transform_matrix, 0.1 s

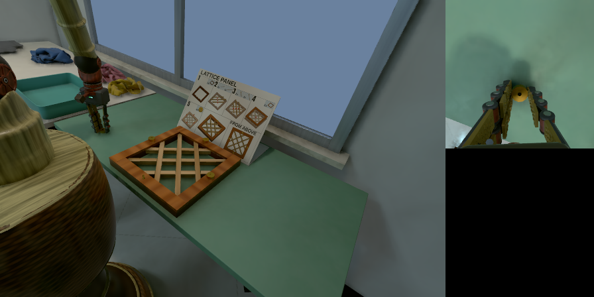R 413 289 25, 0 -1 -100, 38 -92 0, 26. Base. Camera -67 -546 567, 73 37 -57, 52 -85 12
matrix: 0.924 0.382 -0.002 0.413 0.382 -0.924 -0.005 0.289 -0.004 0.004 -1.000 0.025; gripper: 0.026
base: 0.000 0.000 0.000

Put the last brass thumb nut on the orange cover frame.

matrix: 0.924 0.382 -0.002 0.413 0.382 -0.924 -0.005 0.289 -0.004 0.004 -1.000 0.031; gripper: 0.017
